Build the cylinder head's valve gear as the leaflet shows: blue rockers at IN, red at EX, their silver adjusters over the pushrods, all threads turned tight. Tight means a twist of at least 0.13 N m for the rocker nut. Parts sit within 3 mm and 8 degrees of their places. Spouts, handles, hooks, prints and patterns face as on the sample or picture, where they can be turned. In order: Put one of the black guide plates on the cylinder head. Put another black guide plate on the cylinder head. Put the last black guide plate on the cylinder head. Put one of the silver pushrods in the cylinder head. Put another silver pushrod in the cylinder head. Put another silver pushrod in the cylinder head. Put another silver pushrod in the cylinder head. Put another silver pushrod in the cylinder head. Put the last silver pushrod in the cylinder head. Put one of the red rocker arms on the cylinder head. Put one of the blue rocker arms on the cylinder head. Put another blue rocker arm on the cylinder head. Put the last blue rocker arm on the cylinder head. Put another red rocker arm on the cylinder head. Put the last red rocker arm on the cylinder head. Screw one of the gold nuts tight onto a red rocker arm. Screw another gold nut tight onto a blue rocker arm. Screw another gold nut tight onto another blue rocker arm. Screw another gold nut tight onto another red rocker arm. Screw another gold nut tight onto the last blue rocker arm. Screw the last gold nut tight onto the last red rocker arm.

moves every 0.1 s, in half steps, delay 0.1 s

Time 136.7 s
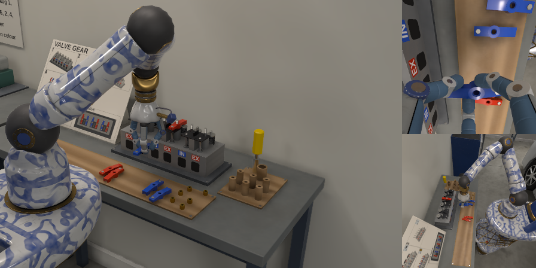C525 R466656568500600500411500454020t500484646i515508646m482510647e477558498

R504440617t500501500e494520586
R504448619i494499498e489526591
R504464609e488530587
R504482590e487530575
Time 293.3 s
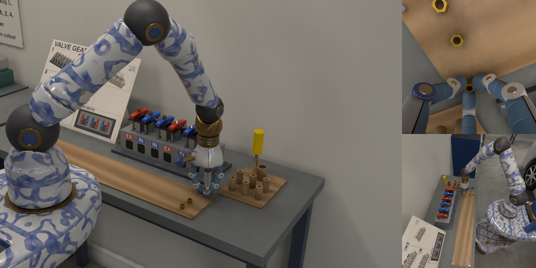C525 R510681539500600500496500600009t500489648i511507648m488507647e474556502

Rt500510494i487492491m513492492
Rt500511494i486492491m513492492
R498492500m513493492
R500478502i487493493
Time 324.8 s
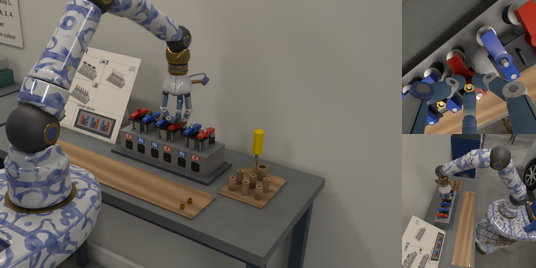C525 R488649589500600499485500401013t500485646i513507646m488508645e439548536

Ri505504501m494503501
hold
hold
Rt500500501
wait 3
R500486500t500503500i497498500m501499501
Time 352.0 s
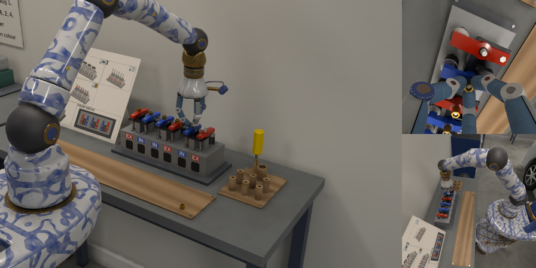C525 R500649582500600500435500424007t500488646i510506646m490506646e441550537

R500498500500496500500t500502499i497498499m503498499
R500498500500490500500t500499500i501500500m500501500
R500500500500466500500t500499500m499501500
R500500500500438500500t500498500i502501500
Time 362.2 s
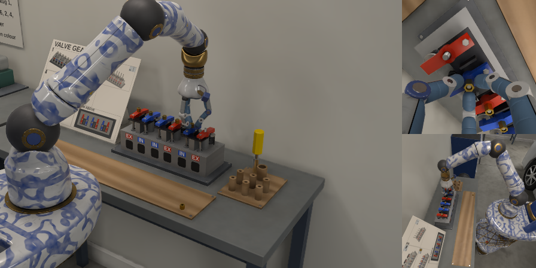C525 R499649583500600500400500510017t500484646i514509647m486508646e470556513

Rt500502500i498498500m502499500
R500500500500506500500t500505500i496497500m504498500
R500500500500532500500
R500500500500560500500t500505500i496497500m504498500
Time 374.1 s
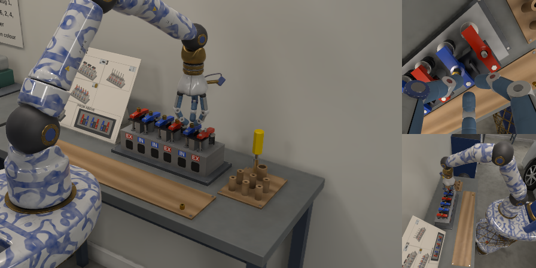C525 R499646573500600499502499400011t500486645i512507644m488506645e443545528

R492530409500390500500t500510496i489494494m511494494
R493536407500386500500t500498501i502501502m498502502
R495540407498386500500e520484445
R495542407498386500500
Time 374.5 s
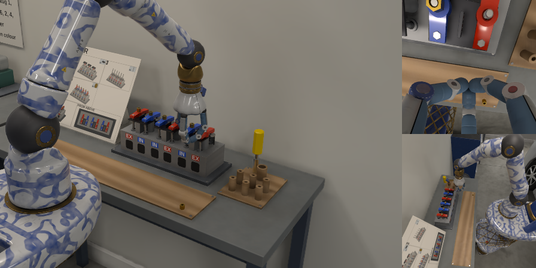C525 R497654553500600500577500436010t500486646i511506645m489507645e445540516

R495546407500386500500
R494550409500388500500
R494552413498394500500m499500500
R494554419498400500500
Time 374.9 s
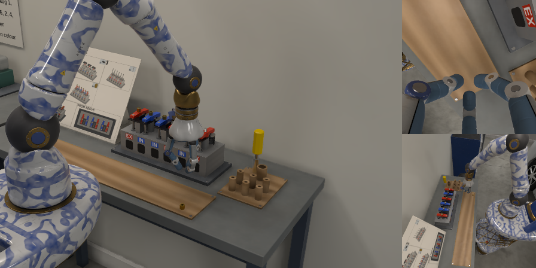C525 R495665533500600500599500516016t500483647i514508647m486509647e451539506

R495550433498418500500
R498544450498438500500
R498534470500462502500
R497526484500480502500
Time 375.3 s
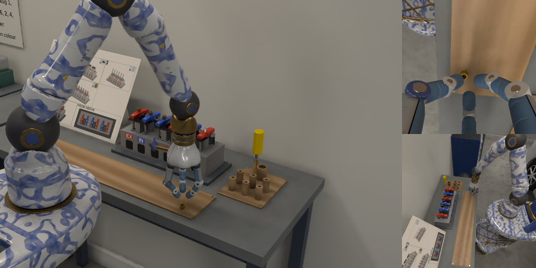C525 R494675521499600500579500561017t500483647i514508647m486508647e458542500

R500512494
R500504500
hold
hold
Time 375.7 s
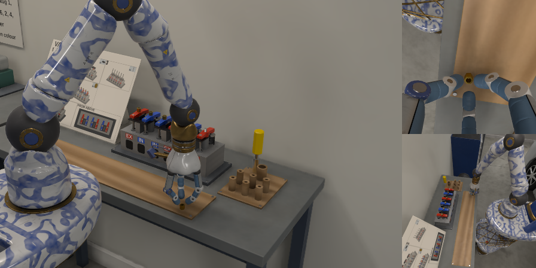C525 R494677521499600500578501563017t500483647i514508647m486508647e459543500

R500510498500498500500
R500520498
R502522500
R500518500
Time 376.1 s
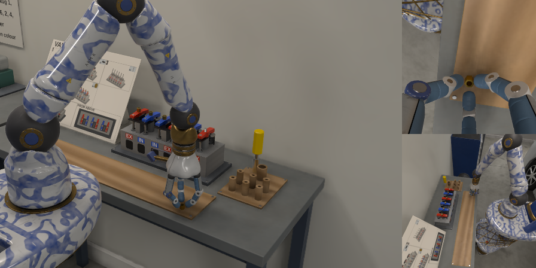C525 R494680520499600500577501564017t500483647i514508647m486508647e462545501

R500510500500500498500
hold
hold
R500500500
Rt500503500i497499500m503498500
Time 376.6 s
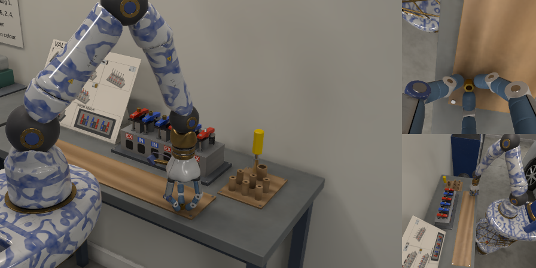C525 R494681520500600500577500564017t500483647i514508647m486508647e463546502

Rt500505500i495498500m505497500
Rt500505500i495497500
Rt500505500i495497500m505497500
Rt500502499i497498498m503498498
Rt500506497i492495495m509495495
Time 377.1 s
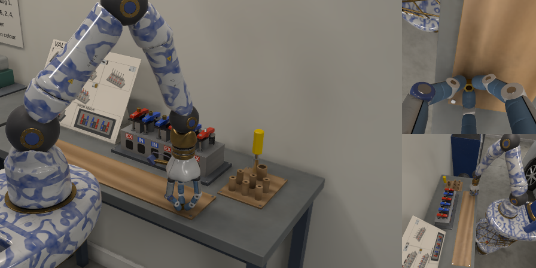C525 R494681520500600500577500564009t500488647i511506648m489506648e462545502

Rt500510494i487492491m513492491
Rt500511494i486492491m514492491
R500498500
R500486500500498500500
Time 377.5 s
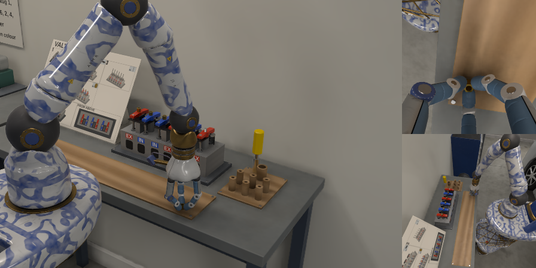C525 R494681520500600500577500564007t500488646i510506646m490505646e462546502

R502472504500492500500
R505454520500468500500
R509444537500440500500
R514440553498414500500
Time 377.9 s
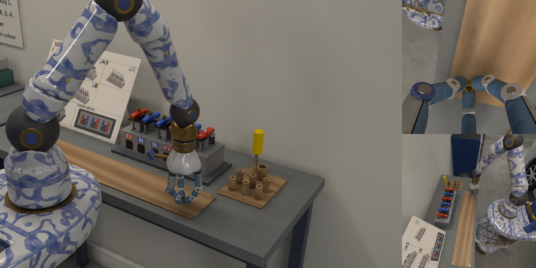C525 R495674524500600500564500577007t500488646i510506646m490505646e458542499

R518442563498398502500
R517448567500392502500e509504485
R517452567502390500500
R517456565500390500500
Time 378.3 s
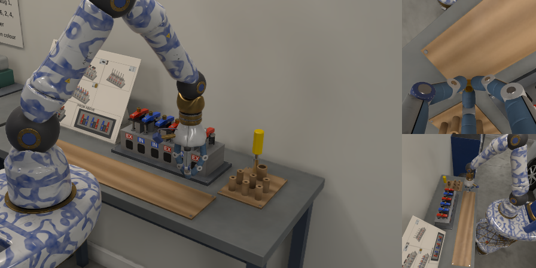C525 R499662537500600499492501600007t500488646i510506646m490505646e458542497

R517460567500388500500
R519462570500388500500
R517464565500390500500
R517466567500388500500
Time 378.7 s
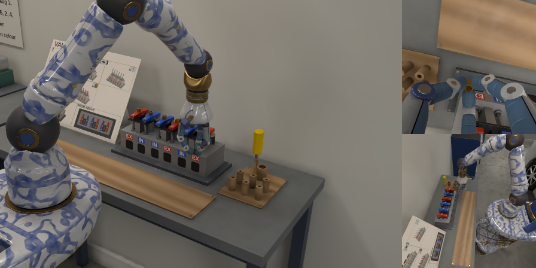C525 R503652552500600499419501559007t500488646i510506646m490505646e464546498

R517470567502390500500
R517472567502390500500e545542513
R516476561500396500500
R514484553500410500500
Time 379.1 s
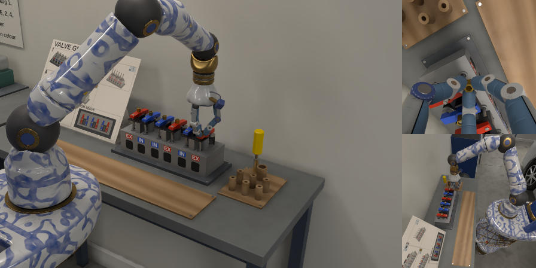C525 R507646567500600499402500478007t500488646i510506646m490505646e473555501

R511494543500430500500
R506500528500452500500
R503506516502472500500
R501506508502488498500
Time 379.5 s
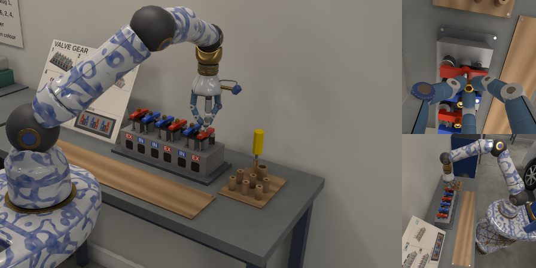C525 R509645576499600499424499435007t500488646i510506646m490505646e477561505

hold
hold
hold
R502504498
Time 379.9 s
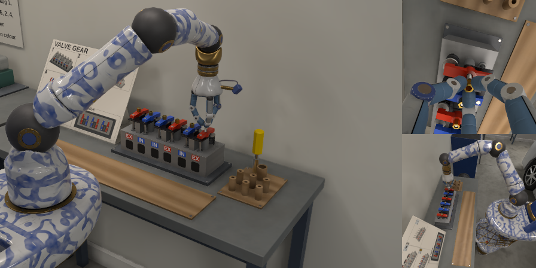C525 R509645576500600499426500433007t500488646i510506646m490505646e477561505

R502508498
R500510498
R500510500
R500512500
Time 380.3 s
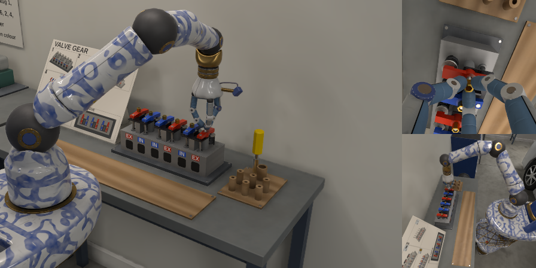C525 R510647576500600499426500433007t500488646i510506646m490505646e478561505

R500512500
hold
R500502500
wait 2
R500502500500532502500
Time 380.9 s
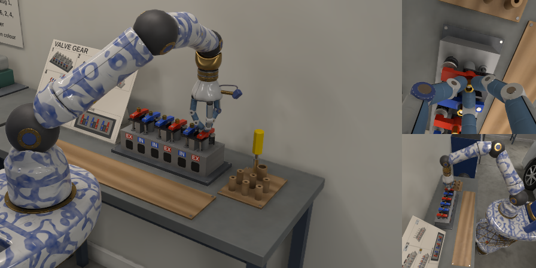C525 R509649576500600500426500433006t500489646i510506646m490506646e478562506

R500502500500566502500
R500502500500590500500
R500502500500606500500
R500502500500614500500e481486515
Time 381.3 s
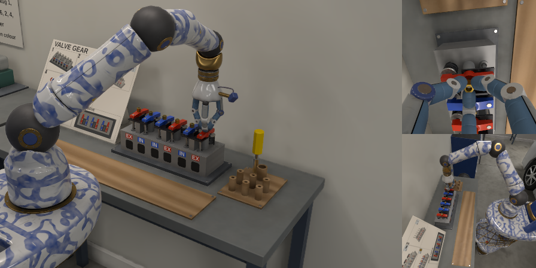C525 R509649576500600500402500480006t500489646i510506646m490506646e475559508

R500502500500614500500
R500500500500614500500
R500502500500614500500
R500502500500614500500
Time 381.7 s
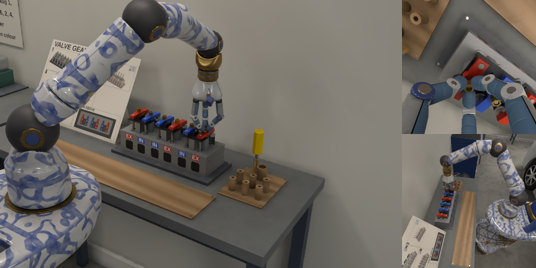C525 R509649576500600500422500563007t500489646i510506646m490506646e470555512

R500500500500614502500
R500500500500612502500
R500502500500612500500
R500500500498614500500e485494517
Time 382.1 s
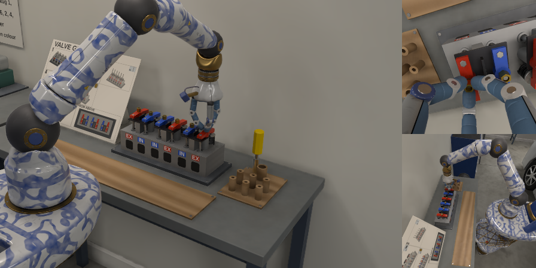C525 R510649576500600500498500600007t500489646i510506646m490506646e465553517

R500500500500614500500
R500502500500614500500
R500500500500614500500
R500500500500614500500
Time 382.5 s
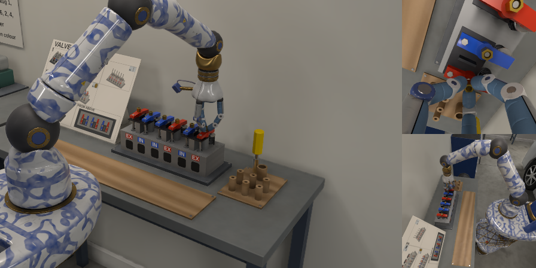C525 R510649576500600499576501565007t500489646i510506646m490506646e461552521

R500500500500612500500
R500500500500614500500
R500500500500614500500
R500500500500614500500i487493493m512492493
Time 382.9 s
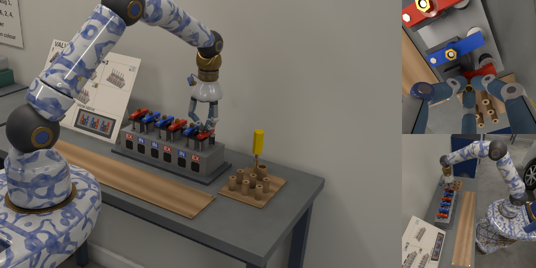C525 R510649576500600499599500484007t500488646i510506646m490506646e457551525

R500500500500612500500
R500500500500612500500
R500500500500612500500e487500515
R500500500498612500500
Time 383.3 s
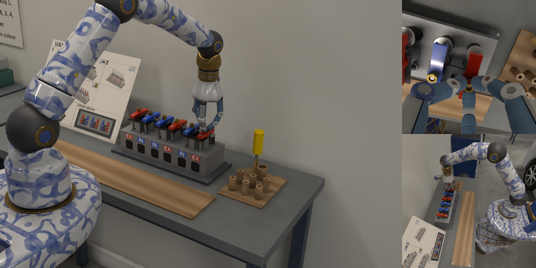C525 R510649576500600500551500414007t500489646i510506646m490506646e453551529

R500500500498612500500
R500500500500614498500
R500500500500610498500
R500500500500596500500
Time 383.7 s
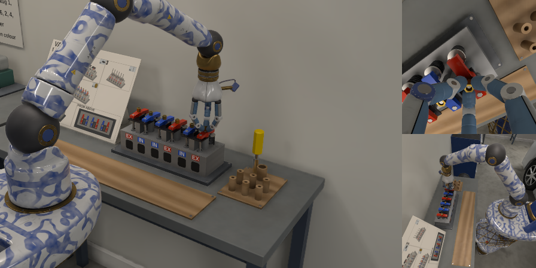C525 R510649576500600499467500405007t500489646i510506646m490506646e449552534

R500500500500576500500
R500500500500542500500
R500500500500514500500
hold
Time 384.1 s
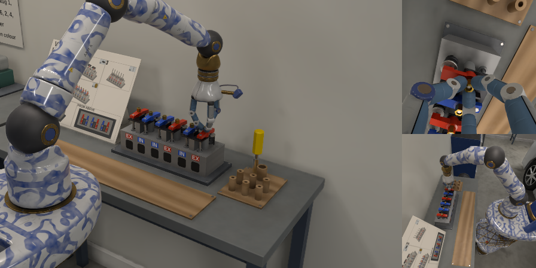C525 R510649576500600499428500430007t500489646i510506646m490506646e447552536

hold
R500500500500498500500t500505497i493496496m507496496
R500500500500490500500t500501500i499500500m501500500
R500500500500466500500t500499500i501500500m499500500
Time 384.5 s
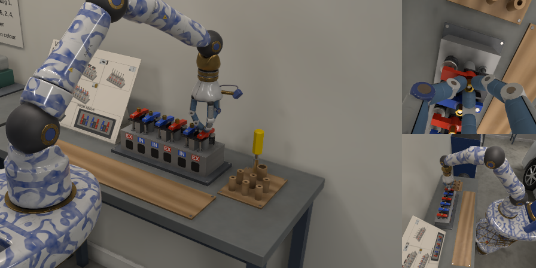C525 R510649576500600499430500428008t500488646i510506647m489506647e447552536

R500500500500438500500t500498500i501501500m499501500
R500500500500414500500t500498500i502501500m498501500
R500500500500396500500t500497500i503501500m498502500
R500500498500392500500e522496475
